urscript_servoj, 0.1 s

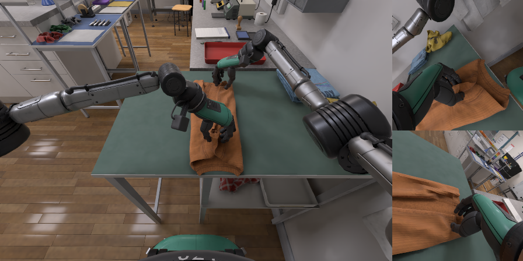R joints 72 13 -38 40 68 -69 -46, 689 -108 924, 3 5 -100, 56 83 6, 26, tips 15 26 124, 21 67 125, 4 68 126, -13 68 121, -28 70 110. L joints 80 33 -82 108 88 -55 -18, 401 -60 937, 1 -3 -100, -3 100 -3, 24, tips 15 -27 124, 21 -66 126, 4 -66 125, -12 -67 121, -28 -69 109. Torso joints 266. Base. Head 0 45. Camera 124 0 1314, 63 0 -78, 0 -100 0
servoj([1.2606, 0.2214, -0.6659, 0.7056, 1.1904, -1.1968, -0.8096]) # right
rq_move(185) # right
set_thumb([0.015, 0.026, 0.124]) # right
set_index([0.021, 0.067, 0.125]) # right
set_middle([0.004, 0.068, 0.126]) # right
set_ring([-0.013, 0.068, 0.121]) # right
set_little([-0.028, 0.070, 0.110]) # right
servoj([1.3972, 0.5809, -1.4368, 1.8825, 1.5417, -0.9683, -0.3213]) # left
rq_move(190) # left
set_thumb([0.015, -0.027, 0.124]) # left
set_index([0.021, -0.066, 0.126]) # left
set_middle([0.004, -0.066, 0.125]) # left
set_ring([-0.012, -0.067, 0.121]) # left
set_little([-0.028, -0.069, 0.109]) # left
set_torso([0.266])
set_base([0.000, 0.000, 0.0000])
set_head([-0.0003, 0.7855])

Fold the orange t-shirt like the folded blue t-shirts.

servoj([1.2630, 0.2158, -0.6680, 0.7065, 1.1869, -1.1961, -0.8025]) # right
rq_move(184) # right
set_index([0.021, 0.068, 0.125]) # right
set_middle([0.004, 0.069, 0.126]) # right
set_ring([-0.013, 0.069, 0.121]) # right
set_little([-0.028, 0.071, 0.110]) # right
servoj([1.3928, 0.6082, -1.4294, 1.8963, 1.5541, -0.9731, -0.3374]) # left
set_thumb([0.015, -0.026, 0.124]) # left
set_index([0.021, -0.067, 0.126]) # left
set_middle([0.004, -0.067, 0.126]) # left
set_ring([-0.012, -0.068, 0.121]) # left
set_little([-0.028, -0.070, 0.109]) # left
set_base([0.000, 0.000, -0.0001])
set_head([-0.0003, 0.7838])
